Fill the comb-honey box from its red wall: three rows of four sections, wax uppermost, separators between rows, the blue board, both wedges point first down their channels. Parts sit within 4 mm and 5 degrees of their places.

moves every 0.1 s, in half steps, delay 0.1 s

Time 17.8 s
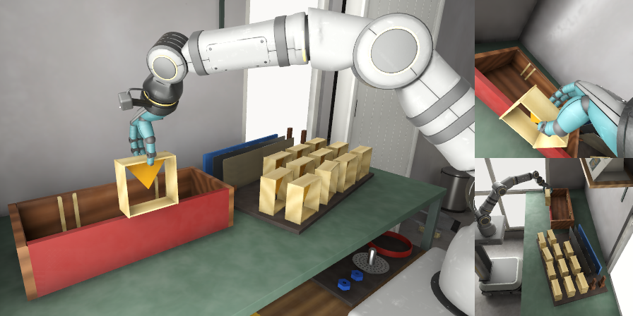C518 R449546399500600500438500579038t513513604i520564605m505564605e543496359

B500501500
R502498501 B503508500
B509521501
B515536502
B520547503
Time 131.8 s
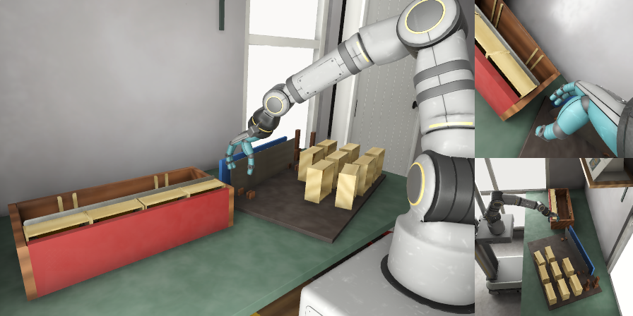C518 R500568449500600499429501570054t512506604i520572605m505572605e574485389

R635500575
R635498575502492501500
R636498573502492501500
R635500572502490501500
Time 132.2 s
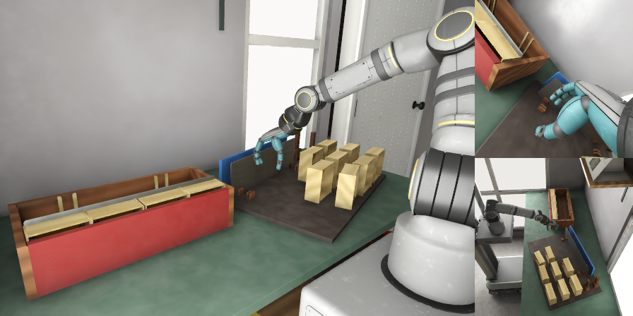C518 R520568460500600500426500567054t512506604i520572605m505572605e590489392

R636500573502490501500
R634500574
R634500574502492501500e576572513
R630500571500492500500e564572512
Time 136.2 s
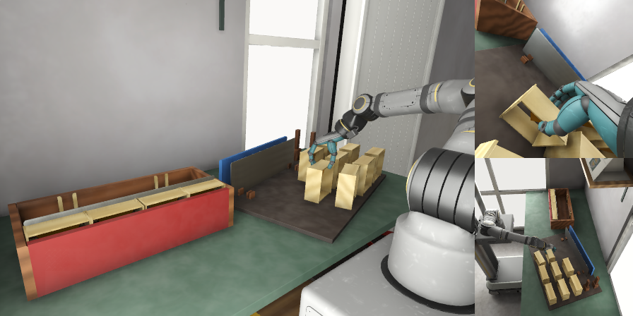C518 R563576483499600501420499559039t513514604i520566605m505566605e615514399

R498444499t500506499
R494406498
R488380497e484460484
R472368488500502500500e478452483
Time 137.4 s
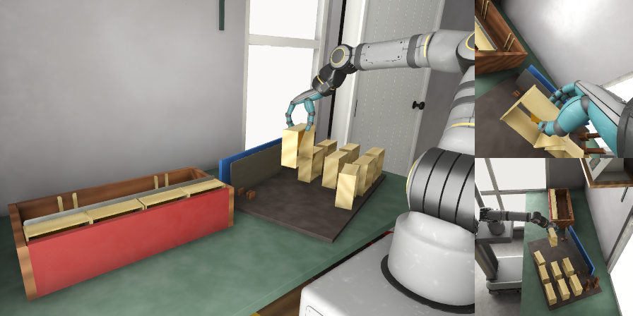C518 R538544473499600501423499564038t513514604i520565606m505565605e602495392

R356500439500510500500
R356500439500510500500
R357500437500510500500
R357498437500510500500
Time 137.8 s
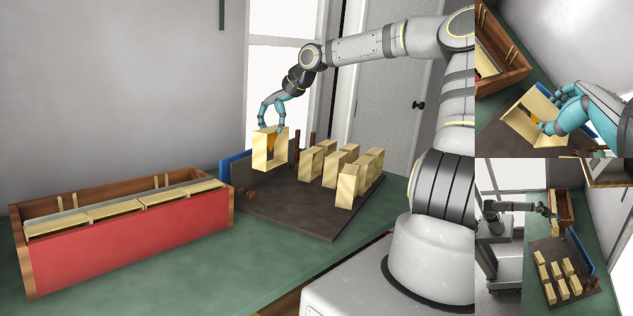C518 R516544463500600501427499568038t513514604i520565606m505565605e590488390

R357498437500510500500
R356498439500510500500e413498507
R356498439500510500500
R356498439500510500500
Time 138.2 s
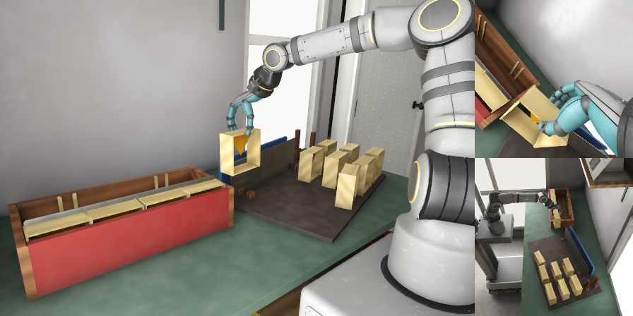C518 R492544453500600500431500572038t513514604i520565606m505565605e573486390

R356498439500510500500
R355498436502508501500
R355498436502508501500
R358500438502508501500
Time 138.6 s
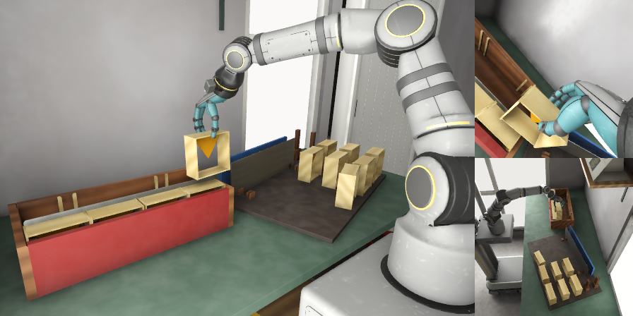C518 R473544445500600500434500575038t513514604i520565606m505565605e562488392

R368500442500508500500
R388502448500508500500
R412500459
R444500472
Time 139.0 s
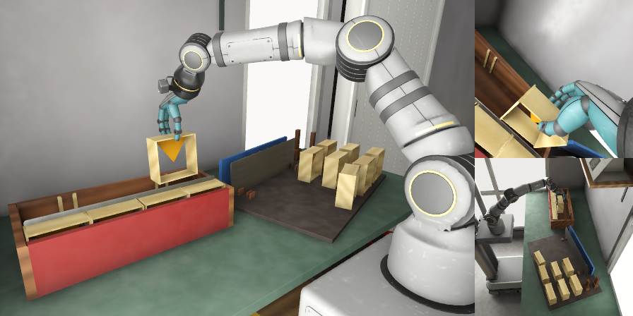C518 R453544436501600500438500578038t513514604i520565606m505565605e546495393

R471500485501502503500
hold
hold
hold
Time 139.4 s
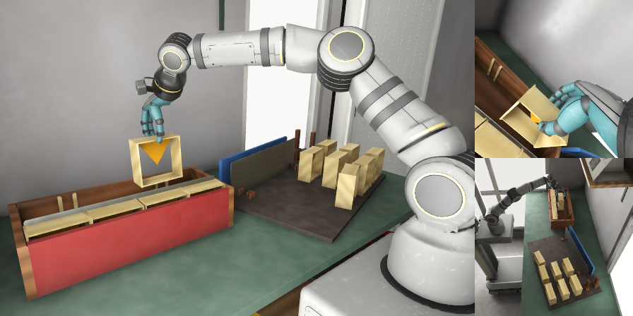C518 R446544432500600500439500579038t513514604i520565606m505565605e540498391

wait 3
R503498502
R505496503
Re503504507
hold
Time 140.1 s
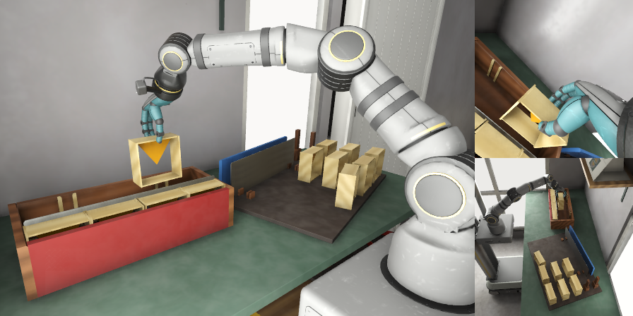C518 R446544432500600500439500579038t513514604i520565606m505565605e540498391

hold
hold
hold
hold
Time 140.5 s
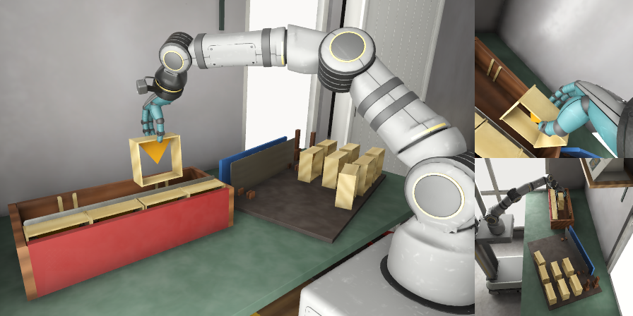C518 R446544433500600500439500579038t513514604i520565606m505565605e540499392

B500503500
B500513501
B500528501
R495500497 B500542502
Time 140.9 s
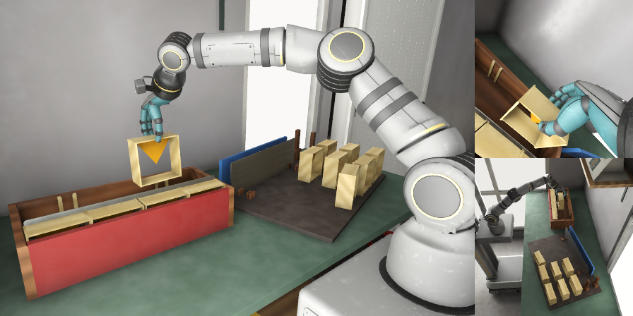C518 R444543431499600500439500579038t513514604i520565606m505565605e539499391

R493502496501500498500 B500553502
R497500498 B500561502
B500565502
B500564503
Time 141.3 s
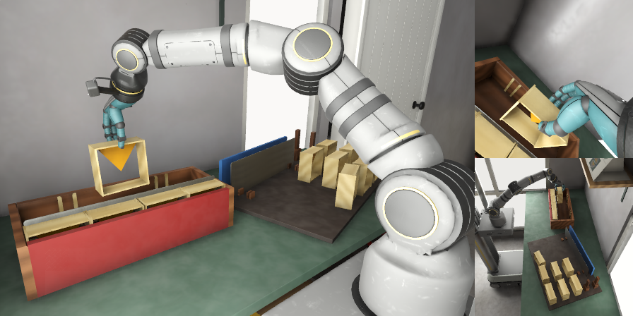C518 R426544416500600500438500579038t513514604i520565606m505565605e523499378

B500560503
B500552502
B499540501
B499526501
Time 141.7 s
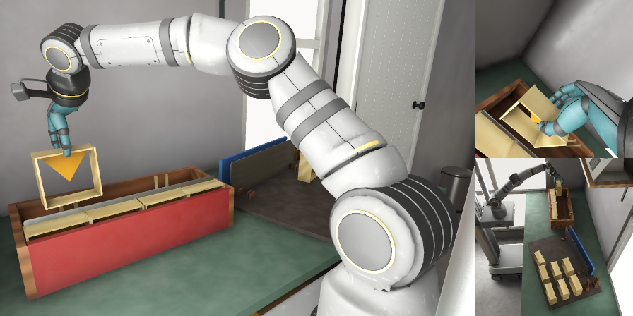C518 R406544400500600501438500578038t513514604i520565606m505565605e503499363

Rt501507499i499496499m501498500 B500512501
hold
hold
hold
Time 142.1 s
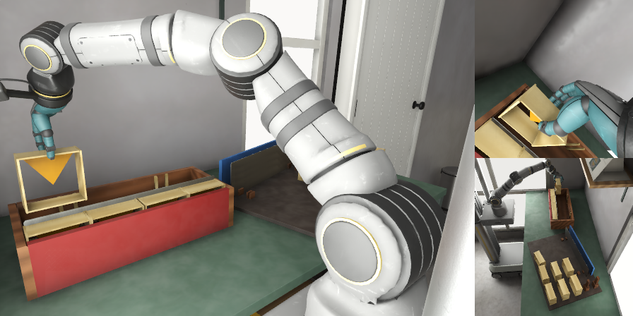C518 R403544398500600500438500578038t513514604i520565605m506565605e498499358

hold
hold
hold
R501506506501502503500
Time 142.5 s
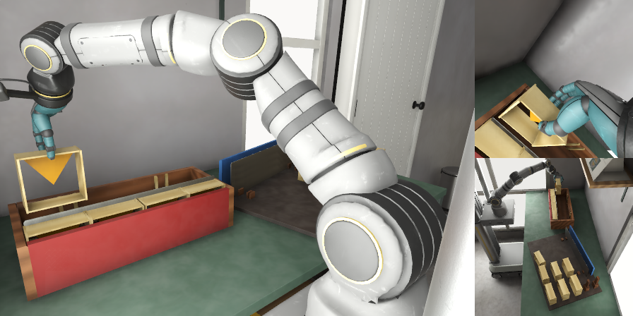C518 R403544397500600501438500578038t513514604i520565605m506566605e498499358

R500516507502504504500
R502532508
R501546506
R498560503498502499500
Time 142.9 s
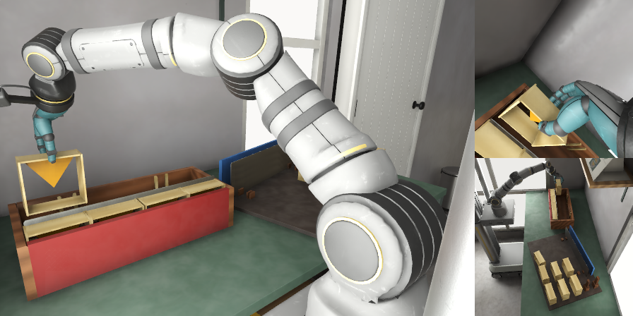C518 R403547398499600501439498579038t513514604i520565605m506566605e498499358

R493570503493500496500
R486580503490500493500
R482584502488500492500
R484584502488500492500
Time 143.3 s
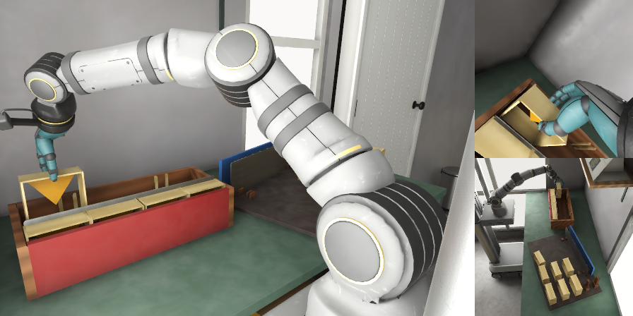C518 R402557398501600498439502579038t513514604i520565605m506566605e496502360

R487578501490500493500
R494570498492500494500
R499560497
R501550498
